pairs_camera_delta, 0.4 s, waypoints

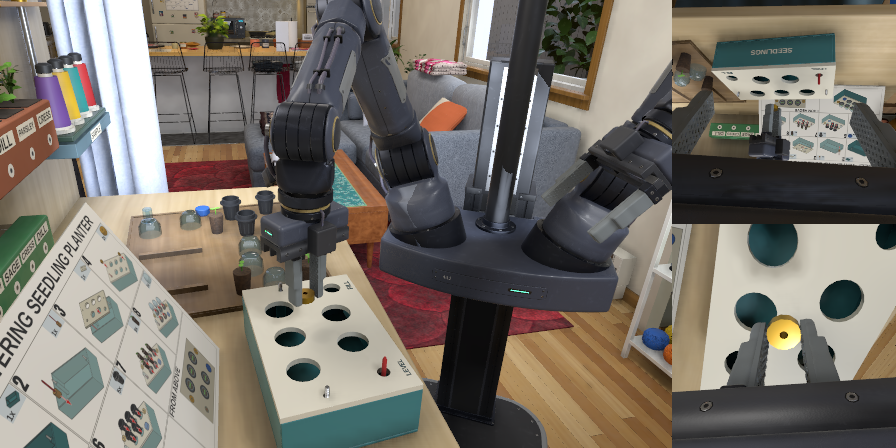R -42 94 666, -2 91 41, 77 -25 59, 25. L 315 -16 635, -69 68 25, 8 41 -91, 110. Base. Camera 1364, 2 -91 -41

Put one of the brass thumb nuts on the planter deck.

R: position x=+20 y=+33 z=-86 rotation rx=+0.3 ry=-29.0 rz=-13.4 grip=-10 | L: position x=+0 y=+0 z=+0 rotation rx=+0.0 ry=+0.0 rz=+0.0 | base forward=+0 left=+0 turn_left=+0.0
